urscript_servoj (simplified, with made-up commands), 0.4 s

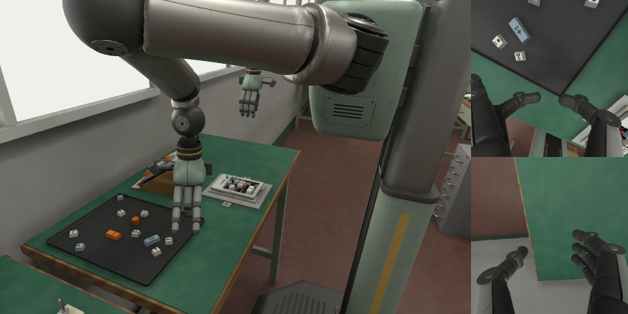R joints 125 65 -125 126 -80 10 58, 414 -333 172, -1 0 -100, 1 100 0, 72, tips 0 -45 145, 23 44 147, 0 44 147, -23 44 147. L joints 105 45 -127 130 -68 -7 -76, 372 240 53, -3 8 -100, 40 -91 -8, 25, tips 0 22 129, 23 -102 130, 0 -20 131, -23 -102 129. Torso joints 707. Base. Camera 51 759 479, 33 -85 -41, -93 -38 3
right: servoj([2.1856, 1.1271, -2.1768, 2.2043, -1.3936, 0.1794, 1.0205])
right: rq_move(110)
right: set_thumb([0.000, -0.045, 0.145])
right: set_index([0.023, 0.044, 0.147])
right: set_middle([0.000, 0.044, 0.147])
right: set_ring([-0.023, 0.044, 0.147])
left: servoj([1.8341, 0.7812, -2.2118, 2.2686, -1.1805, -0.1189, -1.3252])
left: rq_move(205)
left: set_thumb([0.000, 0.022, 0.129])
left: set_index([0.023, -0.102, 0.130])
left: set_middle([0.000, -0.020, 0.131])
left: set_ring([-0.023, -0.102, 0.129])
set_torso([0.707])
set_base([0.000, 0.000, 0.0000])

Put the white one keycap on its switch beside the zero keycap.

right: servoj([2.1884, 1.1256, -2.1755, 2.2031, -1.3967, 0.1830, 1.0201])
right: set_middle([0.000, 0.045, 0.146])
right: set_ring([-0.023, 0.045, 0.148])
left: servoj([1.8175, 0.9717, -2.2434, 2.1525, -1.1954, -0.1256, -1.4672])
left: set_index([0.023, -0.102, 0.129])
left: set_middle([0.000, -0.020, 0.130])
left: set_ring([-0.023, -0.103, 0.129])
set_torso([0.706])
set_base([0.000, 0.000, -0.0001])
